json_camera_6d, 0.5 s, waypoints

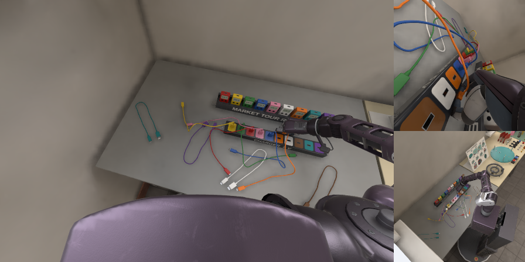R 375 8 686, 2 20 98, -97 -25 7, 6, tips 14 25 90, 15 51 93, 5 38 55, -9 35 49, -18 34 44. Base. Head 0 63. Camera 1433, 0 -45 -89
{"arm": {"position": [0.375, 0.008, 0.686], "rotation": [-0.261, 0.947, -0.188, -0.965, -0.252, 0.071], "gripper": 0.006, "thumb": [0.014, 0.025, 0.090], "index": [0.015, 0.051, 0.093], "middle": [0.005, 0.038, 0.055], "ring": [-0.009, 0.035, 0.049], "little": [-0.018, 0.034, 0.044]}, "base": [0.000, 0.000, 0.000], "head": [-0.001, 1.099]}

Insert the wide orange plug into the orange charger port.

{"arm": {"position": [0.370, 0.009, 0.645], "rotation": [-0.270, 0.886, -0.378, -0.962, -0.261, 0.077], "gripper": 0.000, "thumb": [0.015, 0.033, 0.087], "index": [0.016, 0.042, 0.089], "middle": [0.005, 0.038, 0.054], "ring": [-0.009, 0.036, 0.048], "little": [-0.018, 0.034, 0.044]}, "base": [0.000, 0.000, 0.000], "head": [0.002, 1.098]}
